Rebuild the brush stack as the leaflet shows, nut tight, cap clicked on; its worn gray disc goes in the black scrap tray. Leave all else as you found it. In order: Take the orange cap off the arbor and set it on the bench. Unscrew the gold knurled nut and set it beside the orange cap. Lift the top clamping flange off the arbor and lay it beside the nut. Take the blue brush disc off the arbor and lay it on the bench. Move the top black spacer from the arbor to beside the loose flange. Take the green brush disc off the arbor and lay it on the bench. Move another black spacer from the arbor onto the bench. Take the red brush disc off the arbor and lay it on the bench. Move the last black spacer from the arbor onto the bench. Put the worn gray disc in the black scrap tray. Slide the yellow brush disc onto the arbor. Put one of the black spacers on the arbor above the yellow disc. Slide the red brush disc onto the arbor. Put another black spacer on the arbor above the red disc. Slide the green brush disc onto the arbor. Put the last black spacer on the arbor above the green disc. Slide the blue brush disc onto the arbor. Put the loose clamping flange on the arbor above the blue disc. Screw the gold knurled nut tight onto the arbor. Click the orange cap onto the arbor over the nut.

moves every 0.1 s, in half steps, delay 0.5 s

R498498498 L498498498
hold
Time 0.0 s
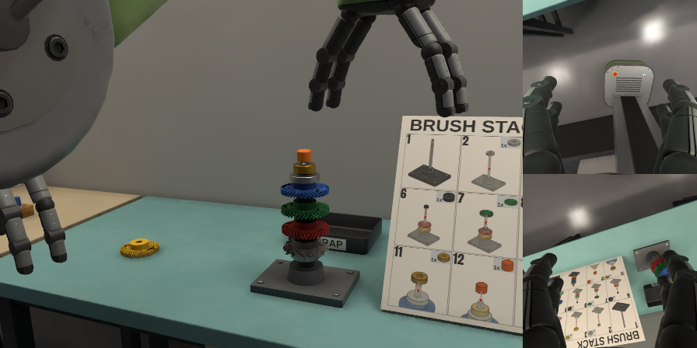C513 R531510384500600500424500565126t518426647i518574647m482574647r482426647e489472324 L425547384500600500576500435126t518574647i518426647m482426647r482574647e374512333

L498500498
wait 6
R500500494500502500500
R514502477500514500500t500506500i500494500m500494500r500506500
R529506456500530500500t500512500i500489500m500489500r500511500e513522479
R547512431500546500500t500511500i500489500m500489500r500511500
R558514414500556500500t500509499i500490499m500490499r500510499
R563514406500562500500t500506500i500489500m500489500r500511500
R563516404500564500500t500505500i500489500m500489500r500511500
R559516404498562500500t500505500i500488500m500488500r500512500
R557514404498562500500t500507499i500489497m500489497r500511497
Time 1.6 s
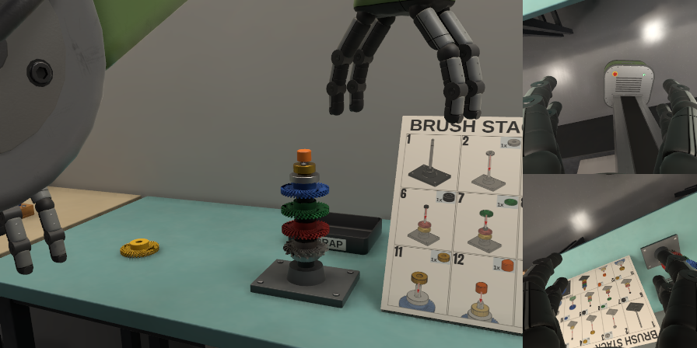C513 R535511377500600500435500576114t518435647i518565647m482565647r482435647e490474321 L425547384500600500576500435126t518574647i518426647m482426647r482574647e374512333

R557514406498564500500t500508500i500489493m500489493r500511493
R557516406498564500500t500508500i500487486m500487486r500513486
R555516406498562500500t500509497i500488487m500488487r500512487
R553516405500562500500t500509493i500489491m500489491r500511491e523504461
R553514405500562500500t500509490i500490497m500490497r500510497e523500461
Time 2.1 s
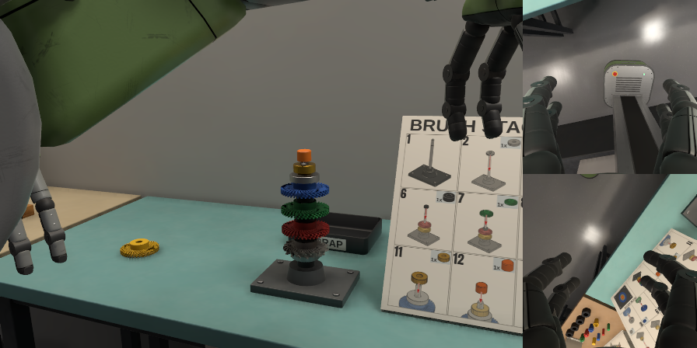C513 R552515352500600500489500599086t518446647i518548647m482548647r482452647e496481308 L425547384500600500576500435126t518574647i518426647m482426647r482574647e374512333

R551514405498562498500t500511487i500494499m500494499r500506499e527506464
R548514409498564498500t500511491i500495500m500495500r500505500e529510464
R548512409500564498500t500508495r500502500e533510464
R548514411500562500500t500506499e533504464
R544514417498558500500t500505500e532504466
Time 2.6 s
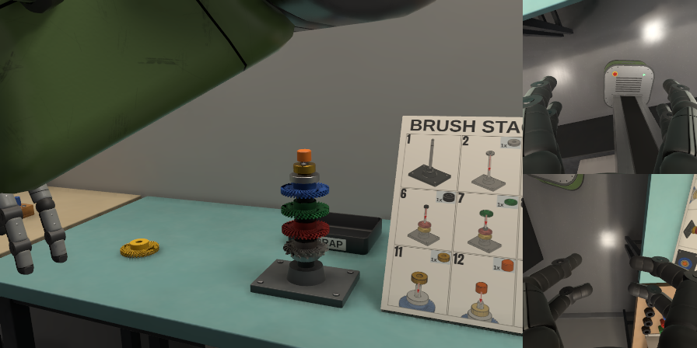C513 R568520326499600500547500588052t518460641i518529631m482529631r482471631e502484296 L425546384500600500576500435126t518574647i518426647m482426647r482574647e374512333

R535510434498546498500t500504500e526508474
R523506455498532498500
R508500478500516498500
R498498494
hold
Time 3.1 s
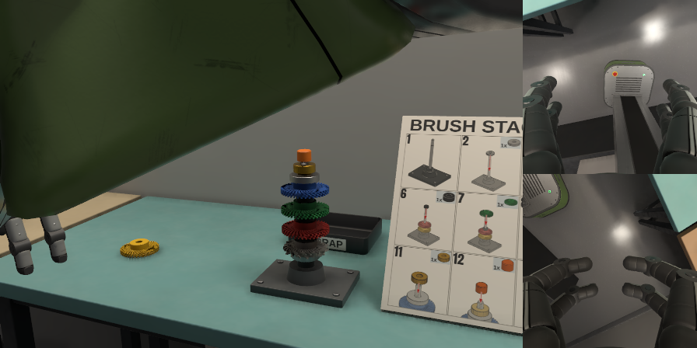C513 R584525299499600500591501541031t518475631i518522631m482522631r482477631e512485284 L425547384500600500576500435126t518574647i518426647m482426647r482574647e374512333

hold
hold
hold
R496496500
hold
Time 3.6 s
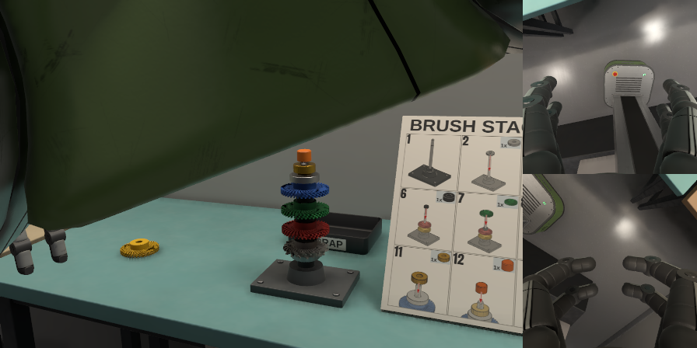C513 R587526293500600500596500527029t518477631i518522631m482522631r482477631e515486282 L425547384500600500576500435126t518574647i518426647m482426647r482574647e374512333

hold
hold
hold
B501502503
B502507512
B505514525
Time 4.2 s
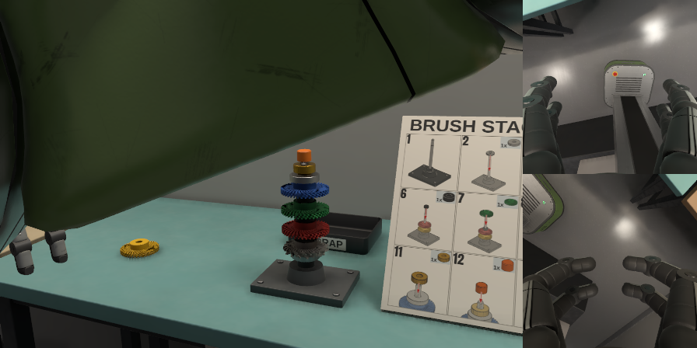C513 R587526293500600500596500527029t518477631i518522631m482522631r482477631e514486282 L425547384500600500576500435126t518574647i518426647m482426647r482574647e374512333

B507521539
B509527550
B510533560
L496500502 B512537567
B512540572
B512541573
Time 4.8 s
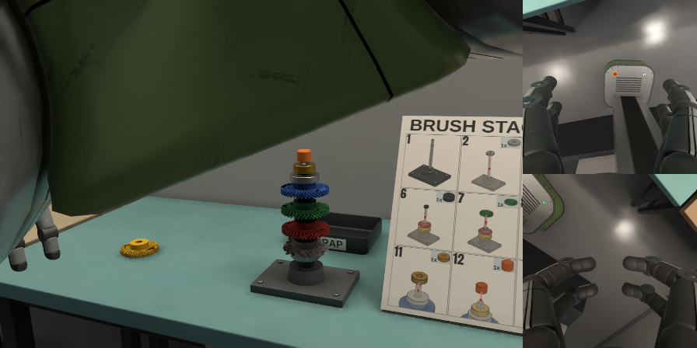C513 R586526301499600501595500531029t518477631i518522631m482522631r482477631e513486289 L420546387500600501578500438126t518574647i518426647m482426647r482574647e371512335

B512540573
B511538571
B510536565
B510532557
B509526547
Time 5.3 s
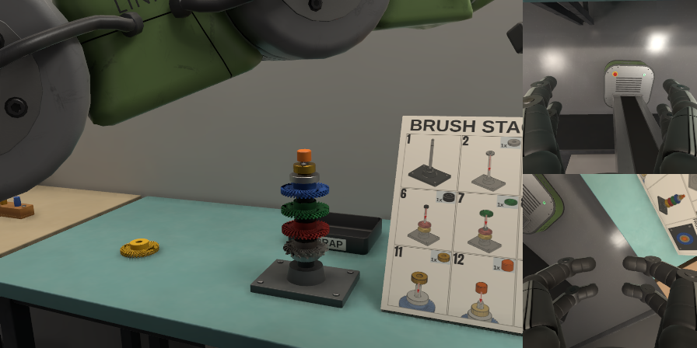C513 R566526360500600500586500552029t518477631i518522631m482522631r482477631e499486330 L386547405500600500591500458126t518574647i518426647m482426647r482574647e350512342

B506519535
R504500494500500500500 B504512522
B502504509
hold
hold
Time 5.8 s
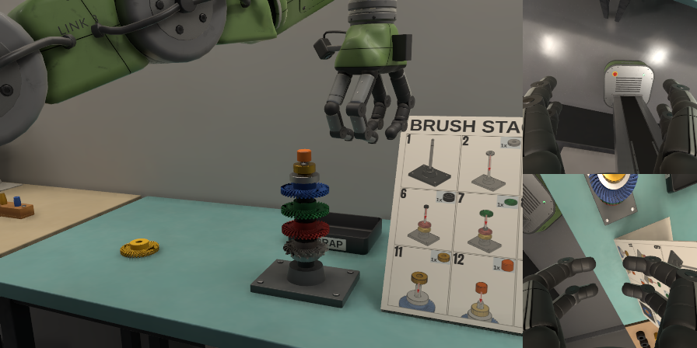C513 R527525420500600500568500573029t518477631i518522631m482522631r482477631e469486375 L341547414500600500599500484126t518574647i518426647m482426647r482574647e323512343

hold
hold
hold
hold
hold
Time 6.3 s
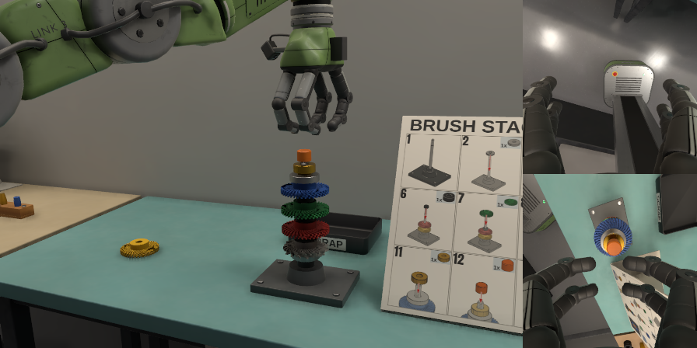C513 R517525430500600500564500577029t518477631i518522631m482522631r482477631e464486380 L332547414500600500599500489126t518574647i518426647m482426647r482574647e319512343

hold
hold
R498516504
R493532510
R493538508
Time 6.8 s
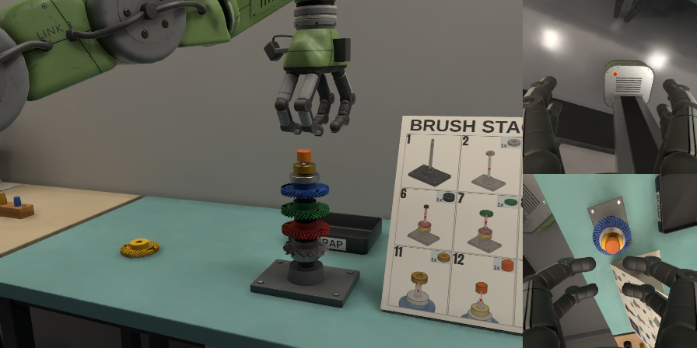C513 R518526430500600500564500577029t518477631i518522631m482522631r482477631e464486380 L333547414500600500599500489126t518574647i518426647m482426647r482574647e320512343

R496536506
R496534502
R496528498
R498514496
hold
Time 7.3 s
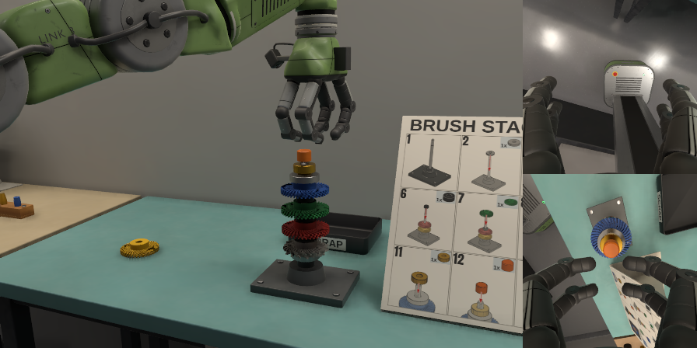C513 R518530431500600500564500577029t518477631i518522631m482522631r482477631e464490381 L333547414500600500599500489126t518574647i518426647m482426647r482574647e320512343

hold
Rt500502500i500497500m500497500r500503500
Rt500504500i500495500m500495500r500505500
Rt500504500i500495500m500495500r500505500
Rt500504500i500495500m500495500r500505500
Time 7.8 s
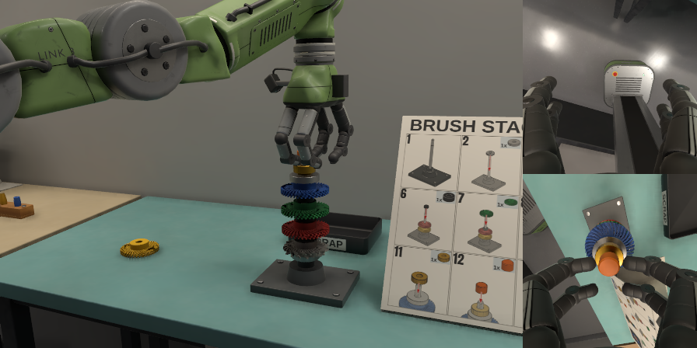C513 R518538432500600500564500577029t518477631i518522631m482522631r482477631e464495381 L333547414500600500599500489126t518574647i518426647m482426647r482574647e320512343

Rt500503500i500495500m500495500r500505500
Rt500498500i500499500m500495500r500505500
Rm500495500r500505500
Ri500500499m500495500r500505500
Rm500495500r500505500
Rm500495500r500505500
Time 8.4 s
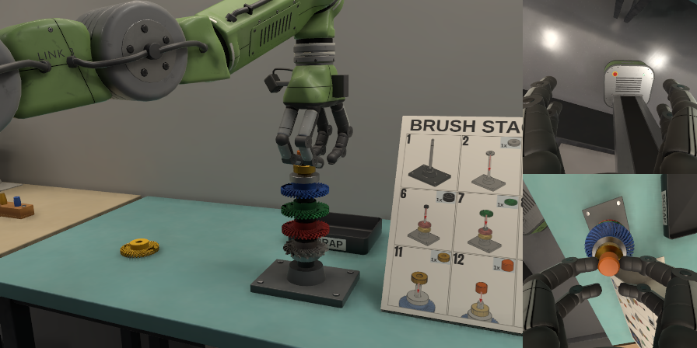C513 R518538432500600500564500577019t518482631i518517631m482516631r482483631e464495381 L333547414500600500599500489126t518574647i518426647m482426647r482574647e320512343

Rm500495500r500505500
Rt500507498i500493497m500494496r500506496
Rt500517491i500479487m500481485r500519485
Rt500523485i500468475m500472473r500528473
Rt500524482i500467471m500470470r500530470
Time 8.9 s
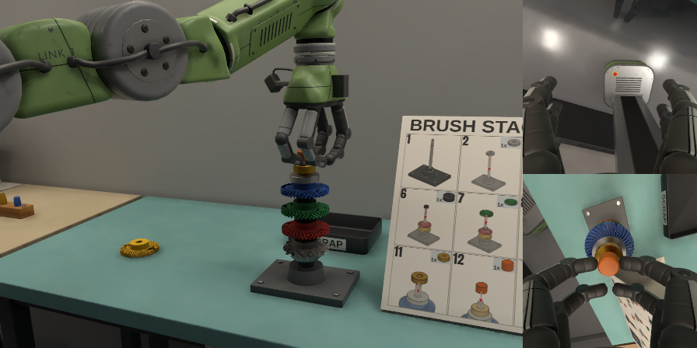C513 R518538432500600500564500577021t518480631i518517631m482510631r482490631e464495381 L333547414500600500599500489126t518574647i518426647m482426647r482574647e320512343

Rt500524483i500465472m500469471r500531471
Rt500524483
hold
Rt500524482
hold
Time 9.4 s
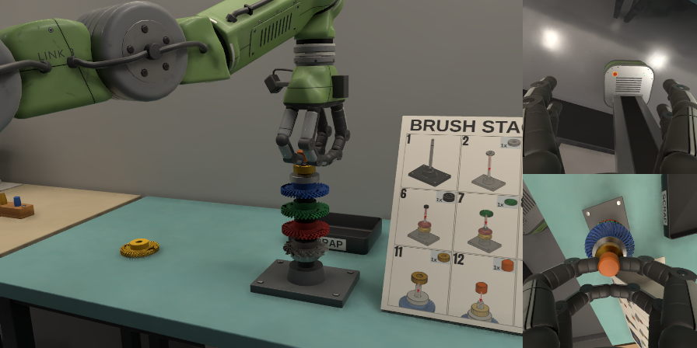C513 R518538432500600500564500577014t518485629i518515629m482505628r482495628e464495381 L333547414500600500599500489126t518574647i518426647m482426647r482574647e320512343

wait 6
Rt500514492i500479488m500481487r500519487
Rt500500499i500499500m500499500r500501500
Rt500499500i500499500m500501500r500499500
Rt500499500i500500499
Rt500499499i500500499m500501499r500499499
Rt500498499i500501499m500502499r500498499
Rt500493499i500508499m500512500r500488500
R496496498t500492500i500511500m500515501r500486501
Rt500496500i500508500
Rt500501501i500501501r500494501
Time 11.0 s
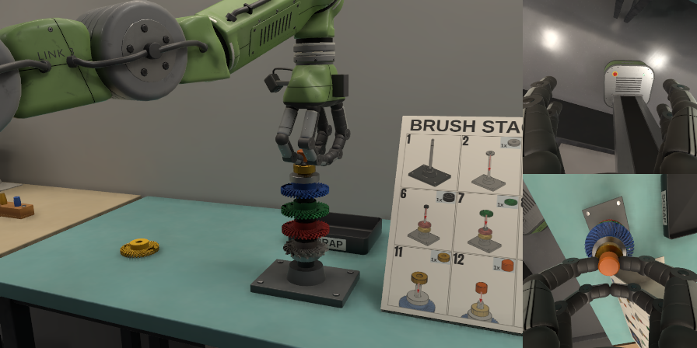C513 R518538432500600500564500577019t518482631i518517631m482507630r482493630e464495381 L333547414500600500599500489126t518574647i518426647m482426647r482574647e320512343

Ri500497500
hold
Rt500501500i500498500r500499500
hold
hold
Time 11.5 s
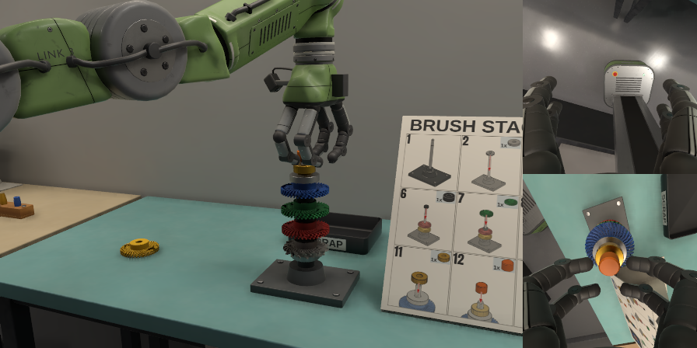C513 R517537432500600500564500577035t518475630i518526630m482521631r482479630e464495381 L333547414500600500599500489126t518574647i518426647m482426647r482574647e320512343

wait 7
R498498500
R496498500t500503500i500497500m500497500r500503500
R496498500t500505500i500495500m500495500r500505500
Ri500495500m500495500r500505500
Rt500503500i500495500m500495500r500505500
Rt500499500i500495500m500495500r500505500
Rt500498500i500495500m500495500r500505500
Ri500500499m500495500r500505500
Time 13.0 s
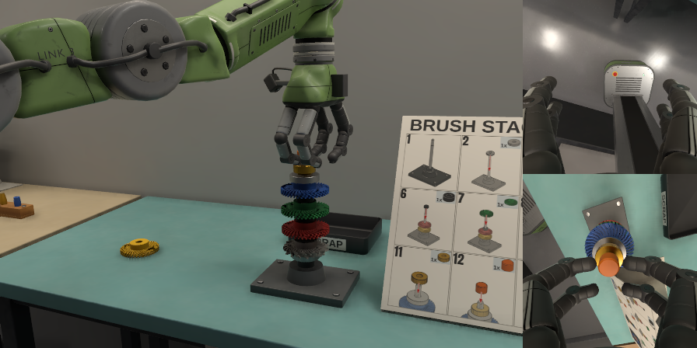C513 R517538432500600500564500577027t518479631i518522631m482521631r482479631e464495381 L333547414500600500599500489126t518574647i518426647m482426647r482574647e320512343

Ri500501499m500495500r500505500
Rt500499500m500495500r500505500
Rm500495500r500505500
Rm500495500r500505500
Rt500507497i500493497m500494496r500506496
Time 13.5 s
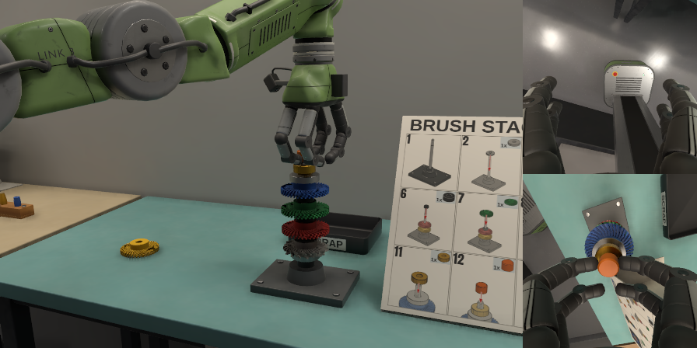C513 R517538432500600500564500577020t518480631i518516631m482513631r482486631e464495381 L333547414500600500599500489126t518574647i518426647m482426647r482574647e320512343

Rt500517491i500479487m500481485r500519485
Rt500524485i500469476m500472473r500528473
Rt500524484i500468473m500470470r500530471
Rt500524483i500467473m500469471r500531471
Rt500524483
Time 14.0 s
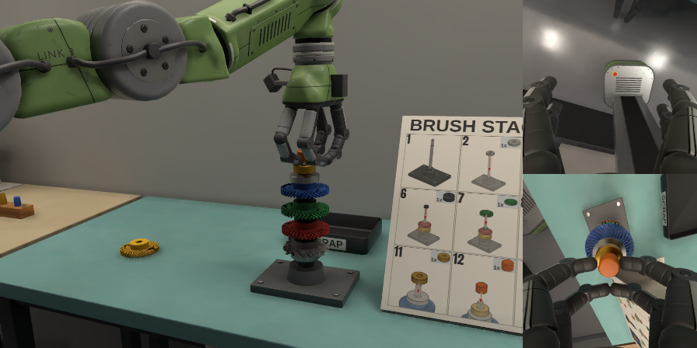C513 R517538432500600500564500577020t518481630i518517630m482506631r482493631e464495381 L333547414500600500599500489126t518574647i518426647m482426647r482574647e320512343

hold
Rt500524482
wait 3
R498492498
R498488498
R498484500
R498480500
R498480498
R498488498
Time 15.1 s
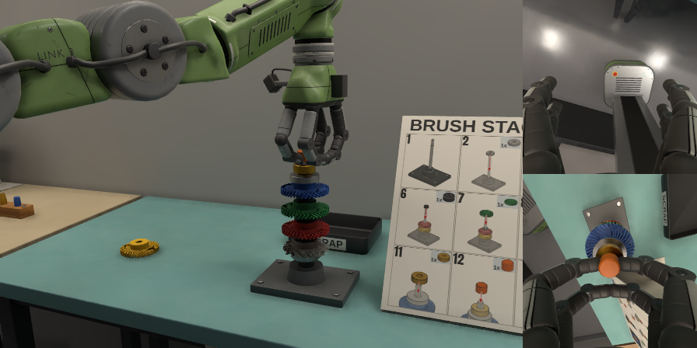C513 R517538432500600500564500577014t518485630i518515629m482505629r482495629e464495381 L333547414500600500599500489126t518574647i518426647m482426647r482574647e320512343

R498492498
R498490498
R496488498
R494486498
R484476501500496500500e492480499 Le500502502
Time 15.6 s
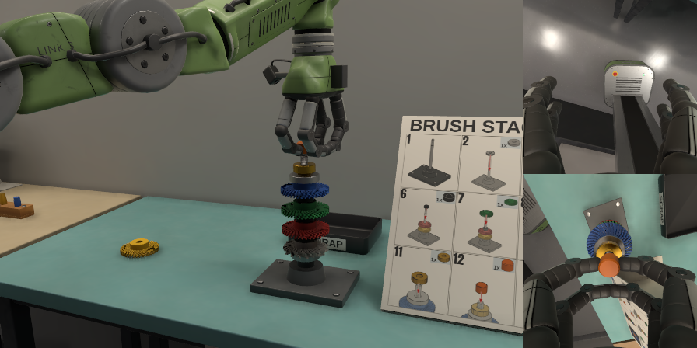C513 R517534432500600500564500577014t518485630i518515629m482505629r482495629e464493381 L333547414500600500599500489126t518574647i518426647m482426647r482574647e320512343

R470472504500494500500
R443486512500490500500
R419510518500488500500
R410524520500486500500
R410536520500484500500
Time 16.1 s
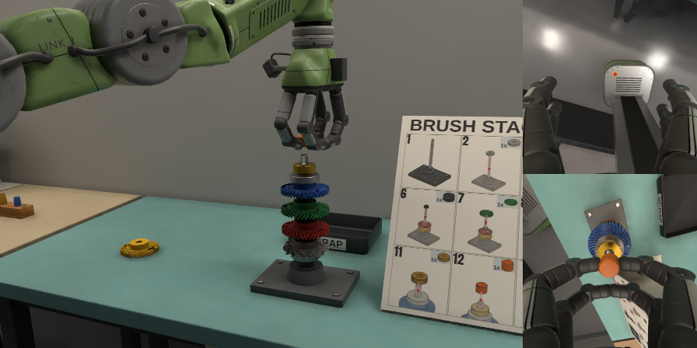C513 R516531433500600500563500577014t518485630i518515629m482505629r482495629e463490381 L333546414500600500599500489126t518574647i518426647m482426647r482574647e320512343

R413542518500486502500t500524481i500466474m500469470
R417546518500486502500
R419546518500486502500
R417548518500486502500
R417548518500486500500
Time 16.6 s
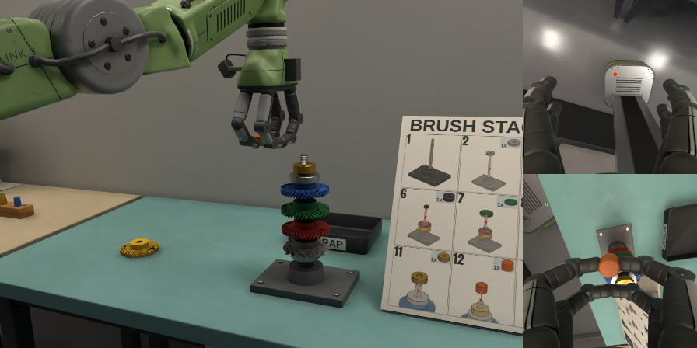C513 R498533437501600500555499584014t518485630i518515629m482505629r482495629e454493380 L333547414500600500599500489126t518574647i518426647m482426647r482574647e320512343

R419548518500486500500
R419546518500486502500
R419548518500486502500
R417548518500486500500
R419548516502488500500
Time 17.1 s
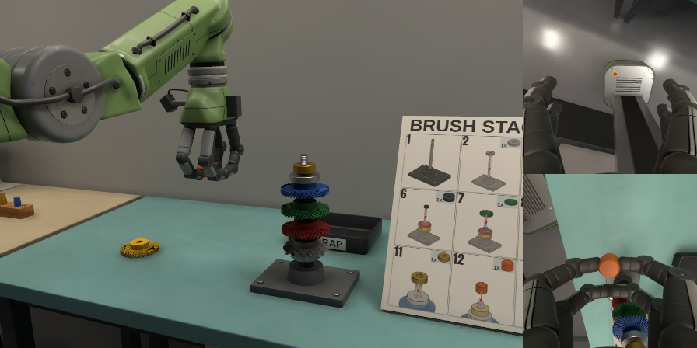C513 R473547443501600500542500591014t518485630i518515629m482505629r482495629e439507377 L333547414500600500599500489126t518574647i518426647m482426647r482574647e320512343

R419546516502488500500
R419546518500486500500
R419546518500486502500
R419548518502486502500
R421548519502486500500t500524480
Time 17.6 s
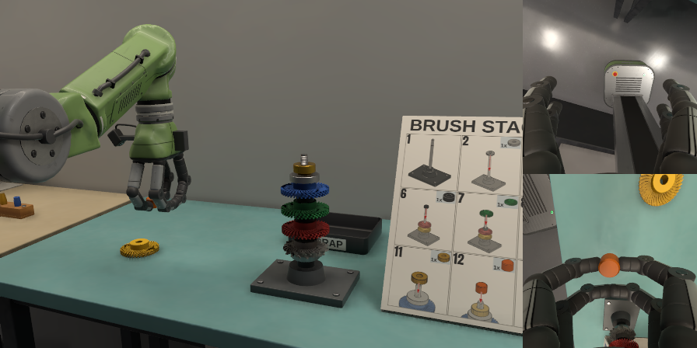C513 R453559448500600499531500595014t518485630i518515629m482505629r482495629e432515377 L333547414500600500599500489126t518574647i518426647m482426647r482574647e320512343

R429548515502488500500
R449552511502492502500
R470554506502494502500t500519486i500472482m500474479r500525479
R486548501t500507496i500489496m500490494r500510494
R496538498t500499500i500499500m500499500r500501500
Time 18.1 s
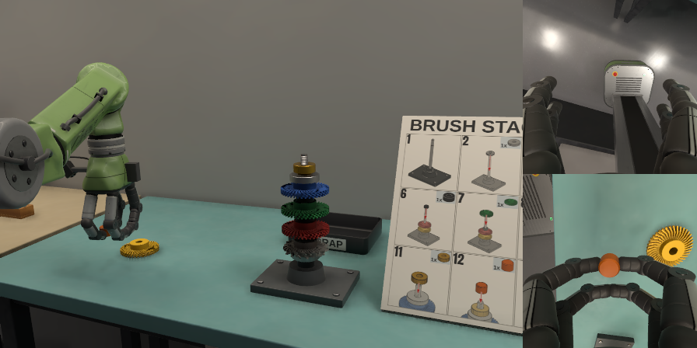C513 R429574454501600499517501599014t518485630i518515629m482505629r482495629e422523379 L333547414500600500599500489126t518574647i518426647m482426647r482574647e320512343

R502522498t500499500i500500499m500501500r500499500
Rt500499500i500500499m500501500r500499500
Rt500499499i500501499m500501499r500498499
Rt500495499i500504499m500506499r500494499
Rt500490500i500511500m500515500r500485500
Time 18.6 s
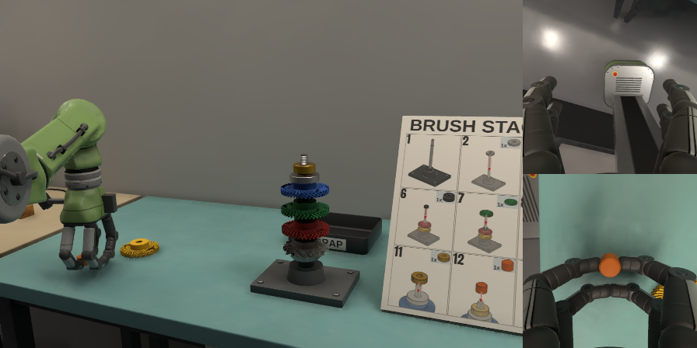C513 R420587456500600499512501599015t518485630i518516631m482505630r482495629e419527379 L333547414500600500599500489126t518574647i518426647m482426647r482574647e320512343

Rt500488501i500514500m500518501r500482501
R502500498t500493502i500509501m500514501
Ri500506501
Rt500498500i500498500
Rt500499500i500497500
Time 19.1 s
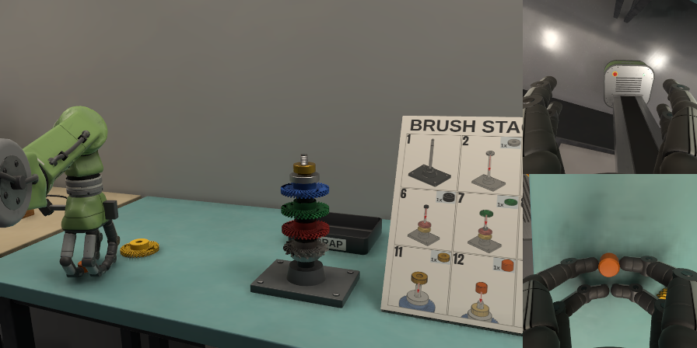C513 R421589456500600500513500599024t518479630i518519630m482510629r482490629e420528379 L333547414500600500599500489126t518574647i518426647m482426647r482574647e320512343

Rt500501500
Rt500504500m500499500r500502500
R500492496t500508498i500493498m500493498r500508498
R500472496500502500500t500509497i500490496m500489496r500512496
R500452498500504500500t500498501i500501501m500503501r500497501
R500442498500506500500t500495502
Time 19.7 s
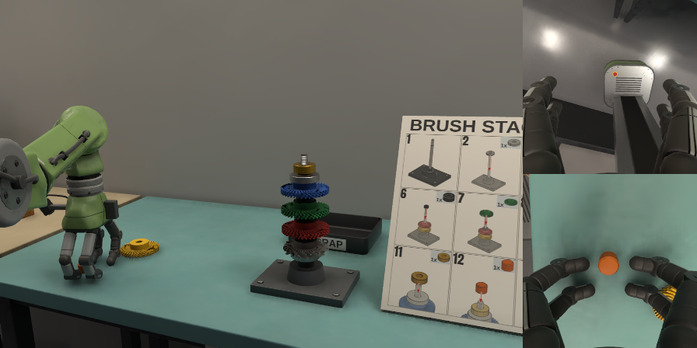C513 R421589456500600500513500599042t518470630i518529630m482526630r482473630e420528379 L332547414500600500599500489126t518574647i518426647m482426647r482574647e320512343

R500442500
R500450498500504500500
R500468498
R500486498
hold
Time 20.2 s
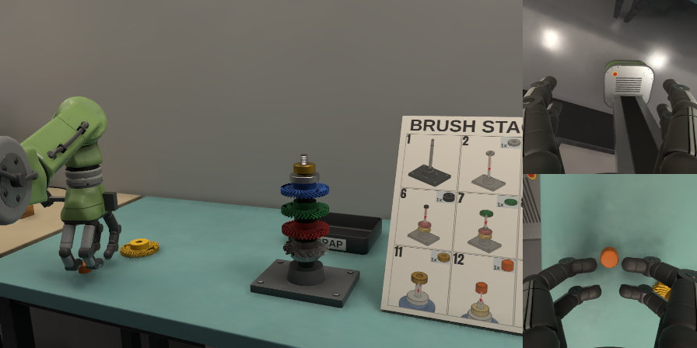C513 R421583456500600500514500599027t518478629i518521628m482519628r482481628e420527379 L333547414500600500599500489126t518574647i518426647m482426647r482574647e320512343

hold
hold
Rt500498502i500502502m500502502r500498502
Rt500489510i500512510m500512510r500488510
Rt500473516i500529516m500529516r500471516
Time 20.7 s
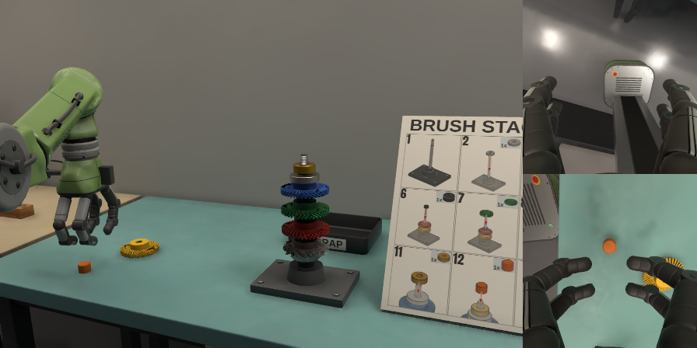C513 R421573456500600501517499599038t518473631i518527631m482527631r482473631e420524379 L333547414500600500599500489126t518574647i518426647m482426647r482574647e320512343

Rt500463513i500535513m500535513r500465513
Rt500470506i500529506m500529506r500471506
Rt500480499i500520500m500520500r500480500
Rm500510499r500490499
Rt500496499
hold
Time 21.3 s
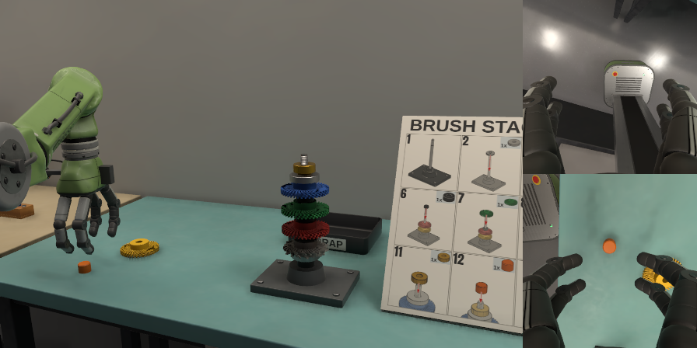C513 R421573456500600500517500599079t518453645i518547645m482548645r482452645e420524379 L333547414500600500599500489126t518574647i518426647m482426647r482574647e320512343

R500486498t500510500i500494500m500494500r500506500
R502466498t500513500i500488500m500488500r500512500
R512450495500506500500t500511500i500488500m500488500r500512500
R533440490498512500500t500507500i500489500m500489500r500511500
R555442484498518500500t500506500i500489500m500489500r500511500
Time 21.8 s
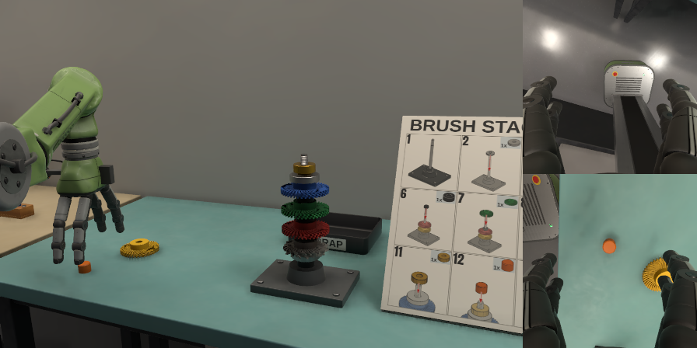C513 R421573456500600500517500599126t518426647i518574646m482574647r482426647e420524379 L333547414500600500599500489126t518574647i518426647m482426647r482574647e320512343

R572450477500526500500t500505500i500489500m500489500r500511500
R582456474500530500500t500505500i500489500m500489500r500511500
R586458474498530500500t500506500i500489500m500489500r500511500
R586460476498530500500t500508500i500489500m500489500r500511500
R586460476498532498500t500508500i500488500m500489500r500512500
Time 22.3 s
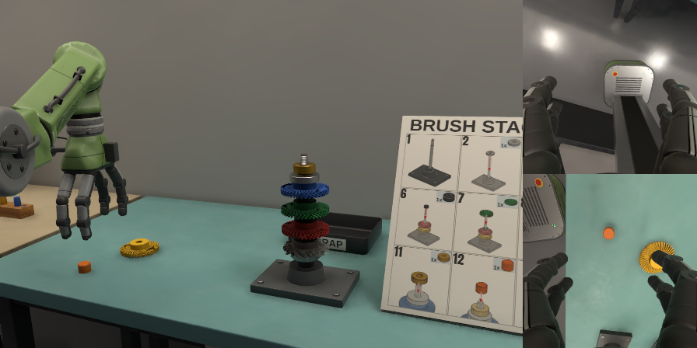C513 R426561455500600500523500597102t518441647i518559647m482559647r482441647e421520380 L332547414500600500599500489126t518574647i518426647m482426647r482574647e320512343

R584458476498532498500t500509500i500488500m500488500r500512500
R582458476500530500500t500509500i500494500m500494500r500506500
R582458476500530500500t500508500i500495500m500495500r500505500
R582458474500530498500t500511500i500496500m500496500r500504500
R582458476500530498500t500503499i500494499m500494499r500506499
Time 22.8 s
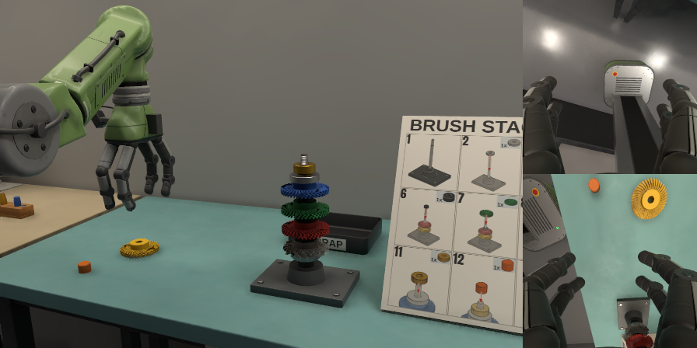C513 R448550448499600501549500587074t518451647i518542647m482542647r482458647e429514378 L333547414500600500599500489126t518574647i518426647m482426647r482574647e320512343

R582458476498530500500t500510498i500483496m500482496r500517496
R582458476498530500500t500504500i500499500m500499500r500501500
R582458476500530498500t500509499i500492498m500492498r500508498
R582460478500530498500t500499501i500508502m500508502r500492502
R582462476500530498500
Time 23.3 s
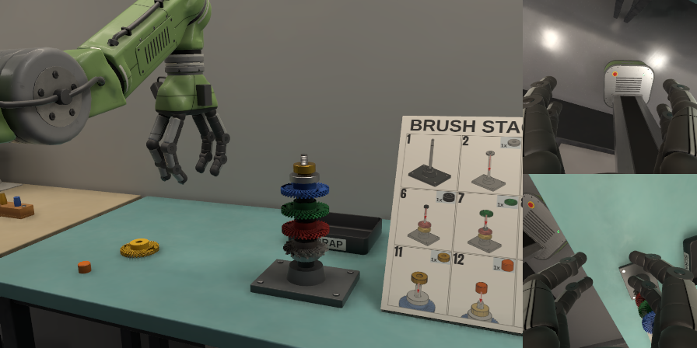C513 R472539442500600501572500569049t518466647i518531647m482531647r482469647e438505378 L333547414500600500599500489126t518574647i518426647m482426647r482574647e320512343

R582466476500532498500m500507501
R584472476500532498500i500503500r500497500
R574490479500528498500
R557516484500522498500
R533536490502514498500
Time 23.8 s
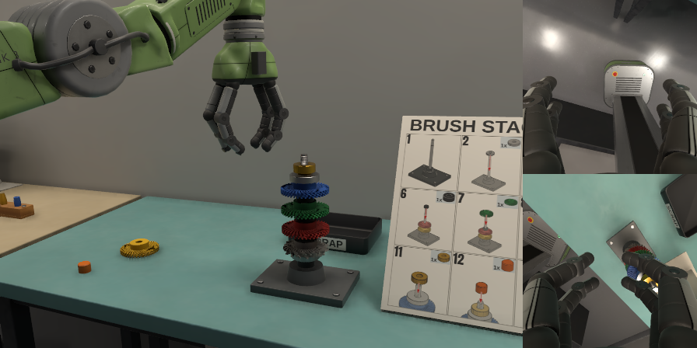C513 R495528436499600500589501546037t518472646i518525646m482525646r482475646e450494379 L333547414500600500599500489126t518574647i518426647m482426647r482574647e320512343

R512548495
R498550498t500506500i500495500m500495500r500505500
R496546498t500512500i500489500m500489500r500511500
R496530498t500504499i500495499m500495499r500505499
R496512498t500506498i500491498m500491498r500509498
